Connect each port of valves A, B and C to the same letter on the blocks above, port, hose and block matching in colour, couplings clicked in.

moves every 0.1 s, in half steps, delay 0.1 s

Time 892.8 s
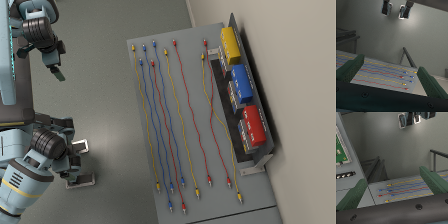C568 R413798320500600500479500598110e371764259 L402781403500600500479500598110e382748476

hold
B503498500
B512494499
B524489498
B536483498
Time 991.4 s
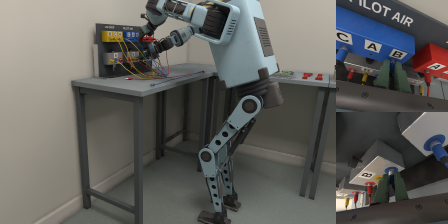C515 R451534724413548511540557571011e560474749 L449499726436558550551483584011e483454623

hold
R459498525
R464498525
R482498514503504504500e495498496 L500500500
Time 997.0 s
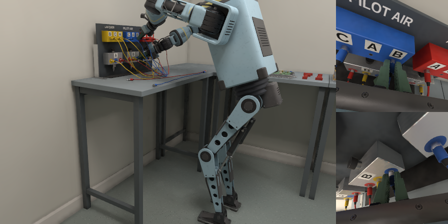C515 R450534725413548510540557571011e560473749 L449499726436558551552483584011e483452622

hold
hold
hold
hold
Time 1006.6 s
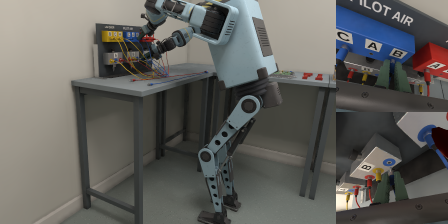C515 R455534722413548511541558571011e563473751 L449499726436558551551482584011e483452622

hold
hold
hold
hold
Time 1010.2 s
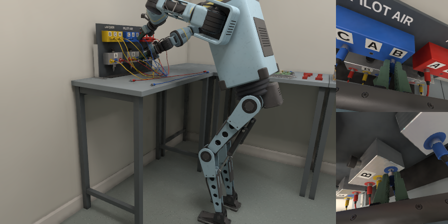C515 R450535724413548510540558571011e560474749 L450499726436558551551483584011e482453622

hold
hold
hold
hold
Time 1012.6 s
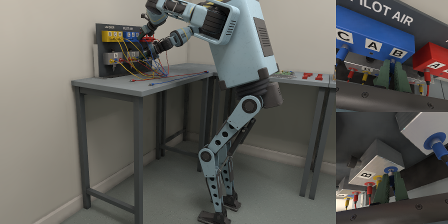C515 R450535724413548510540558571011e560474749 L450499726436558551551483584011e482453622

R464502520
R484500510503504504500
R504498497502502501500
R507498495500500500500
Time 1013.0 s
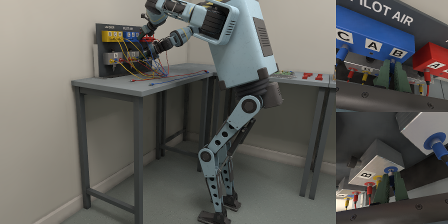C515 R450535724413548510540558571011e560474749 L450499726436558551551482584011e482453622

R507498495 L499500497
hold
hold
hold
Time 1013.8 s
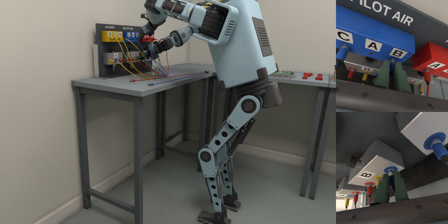C515 R450535724413548510540558571011e561474749 L450499726437558551551482584011e482452622

hold
hold
hold
hold
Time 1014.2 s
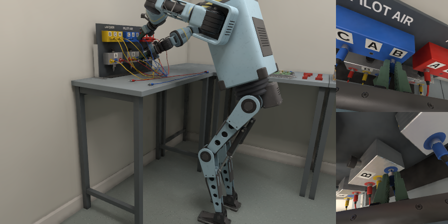C515 R450535724413548510540558571011e561474749 L450499726436558551551482584011e482452622

hold
hold
hold
hold
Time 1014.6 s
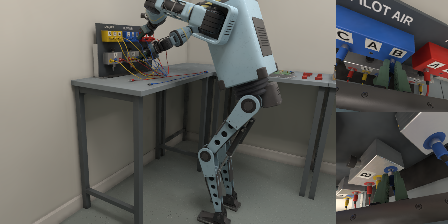C515 R450535724413548510540558571011e561474749 L450499726436558551551482584011e482452622

hold
hold
hold
hold
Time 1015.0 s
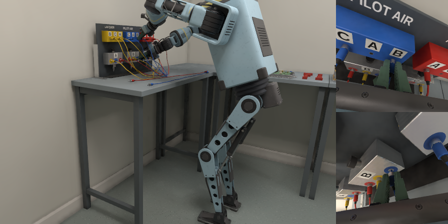C515 R450535724413548510540558571011e561474750 L450499726436558551551482584011e482452622

hold
hold
hold
hold
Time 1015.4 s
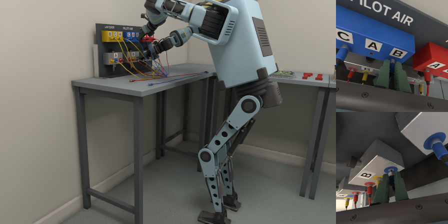C515 R450535724413548510540558571011e561474750 L450499726436558551551482584011e482452622

hold
hold
hold
hold
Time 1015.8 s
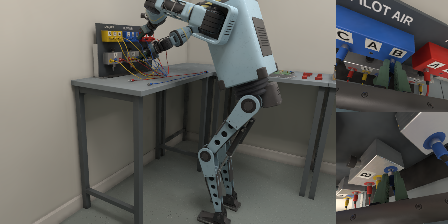C515 R450535724413548510540558571011e561474750 L450499726436558551551482584011e482452622

hold
hold
hold
hold
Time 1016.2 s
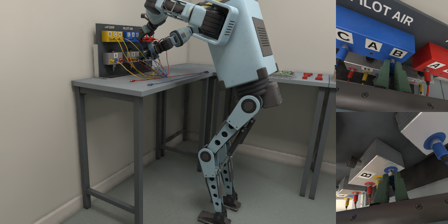C515 R450535724413548510540558571011e561474750 L450499726436558551551482584011e482452622

hold
hold
hold
hold
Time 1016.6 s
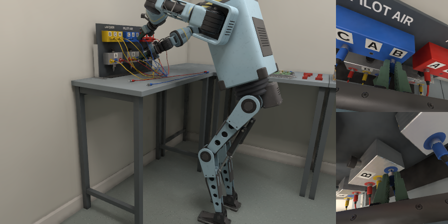C515 R450534724413548510540558571011e561474749 L450499726436558551551482584011e482452622

hold
hold
hold
R505498498499498497500 L500500500
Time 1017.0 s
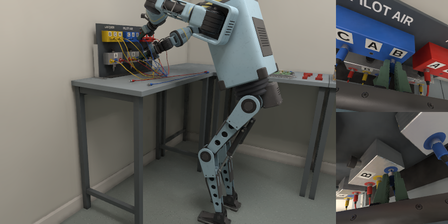C515 R450534724413548510540558571011e561474749 L450499726436558551551482584011e482452622

R501500498498496495500 L497500501
R497500501497496496500
R494500504 L496500503
R485500508501500503500 L494500504
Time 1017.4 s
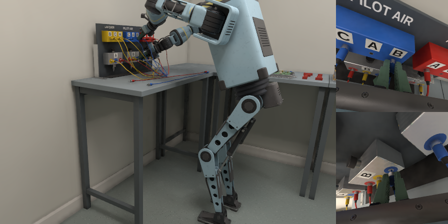C515 R450534724414550508540558571011e560472749 L450499726436558551551483584011e483452622

R476500513503502504500 L491500505
R469500518503504504500 L490500506501500503500
R463500522504504506500 L488500506
R459502525e483510485 L488500507
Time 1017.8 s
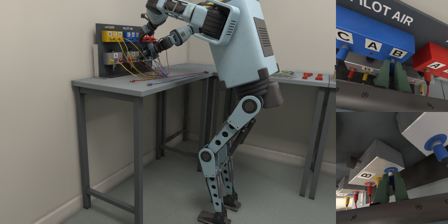C515 R450534724414550508540558571011e560473749 L450499726436558550551483584011e483453623

R457502526504506506500e482510482
R455502525
R454502527
hold
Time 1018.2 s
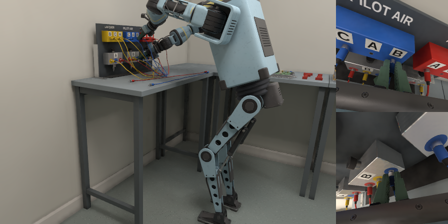C515 R450534725414550509541558571011e559472748 L450499726436558550551483585011e483453623

hold
hold
hold
hold
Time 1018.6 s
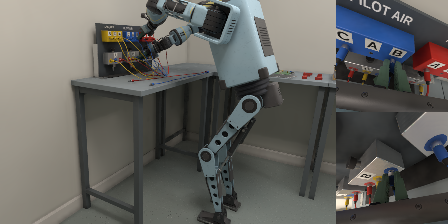C515 R450534725414550508540558571011e559472748 L450499726436558550551483585011e483453623

R451502528
R449502529
hold
R489508504499500497500 L487508505501500498500
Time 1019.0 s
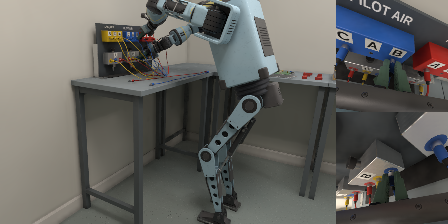C515 R450534725414550508540558571011e559472748 L450499726436558550551483585011e483453623

hold
hold
R488510503501500503500 L488508503
hold
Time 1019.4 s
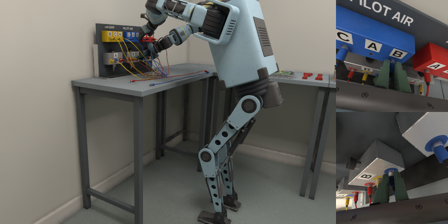C515 R450534725414551508541558570011e559471748 L449499726437559550551483584011e483453622

hold
hold
hold
R488510503503502504500
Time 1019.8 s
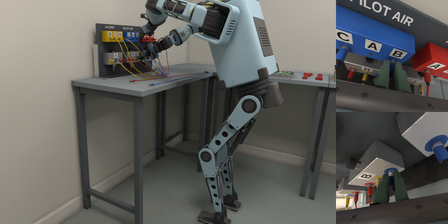C515 R450534725414550508540558571011e560472748 L449499726436558550551483584011e483453623

R485510504505504507500
R480512506505504507500
R473514509504504506500 L489508504498500499500
R467514513504504506500
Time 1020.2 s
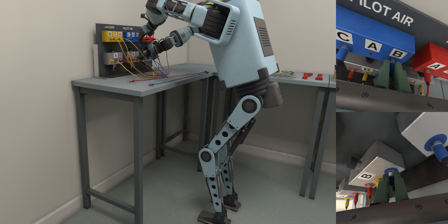C515 R450534725412547511540558571011e560474748 L449499726436558550551483584011e483453623

R462516515
R462516515503504504500
hold
hold
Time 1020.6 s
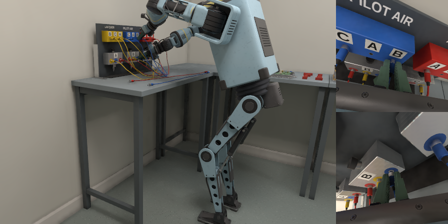C515 R450534725412546512540558571011e560476748 L449499726436558550551483585011e483453623

hold
R460516514505504504500
R459516516504506506500
hold
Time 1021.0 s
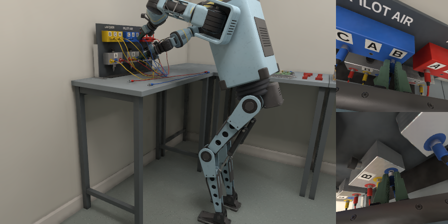C515 R450534725412545513540558571011e560476748 L449499726436558550551483585011e483453623

R459516516503502504500
hold
hold
R457518515505504504500
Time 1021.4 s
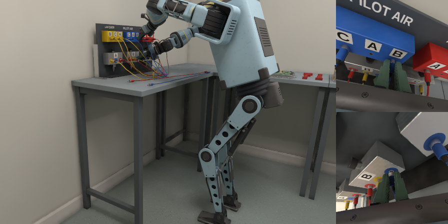C515 R450534725411544514540559571011e560477748 L449499726436558550551483585011e483453623

R457518515504506506500
hold
R457518515503502504500
hold
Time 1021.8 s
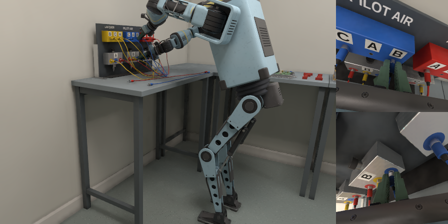C515 R450534725411542515540559571011e560479748 L449499726436558550551483585011e483453623

hold
hold
hold
hold
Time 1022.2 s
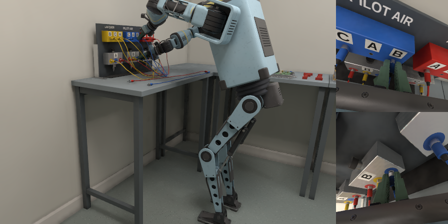C515 R450534725411542515540559571011e560479748 L449499726436558550551483585011e483453623

R477514507500500500500
R494510499500498500510
R497510496499498497509
hold
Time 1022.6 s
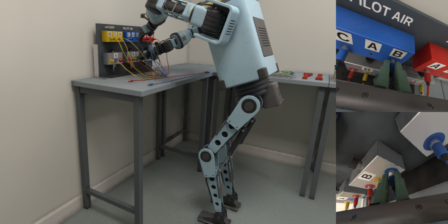C515 R450535724411542515539559571020e560479749 L449499726437559550551483584011e483453623

R498502499500500500500
hold
R499504502498498495500
R498502504496494489500
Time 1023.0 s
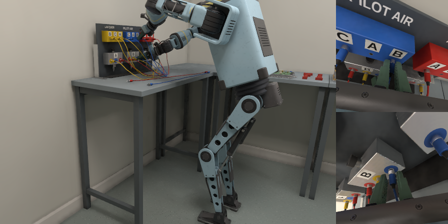C515 R450535724411543514540558571020e560479749 L449499726437559550551483584011e483453623

R499500502498496490500
R499502502
hold
hold
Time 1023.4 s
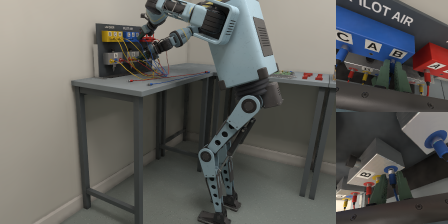C515 R450535724413548512541557571020e560475748 L449499726437559550551483584011e483453623

hold
R496504503
R496506505
hold
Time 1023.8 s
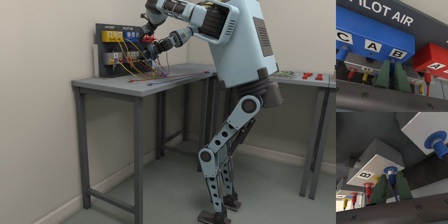C515 R450535724413548512541557571020e560475748 L449499726437559550551483584011e483453623

hold
hold
hold
R500500500498498499500
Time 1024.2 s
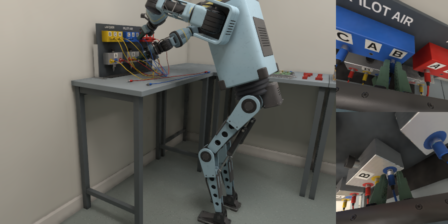C515 R450536724413548512541557571020e560475748 L449499726437559550551483584011e483453623

R502496501496498498480
R501496503
hold
hold
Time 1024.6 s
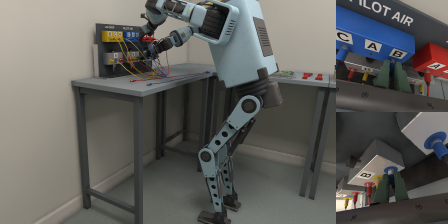C515 R450535724413549511541558571011e560474749 L449499726437559550551483584011e483453623

hold
R493502505
R485504508501502503500 L487508505
R473504514502504505500 L480508508501498503500
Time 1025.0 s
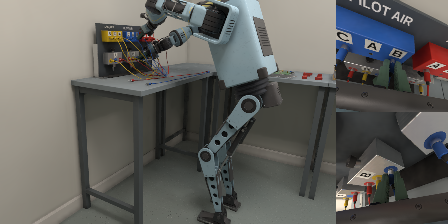C515 R450535724413549511541558571011e560474749 L449499726437559550551483584011e483453623

R464506520504506506500 L473510514
R454506527 L468510516503500504500
R446508530504504506500 L468510516
R445508531 L468510516
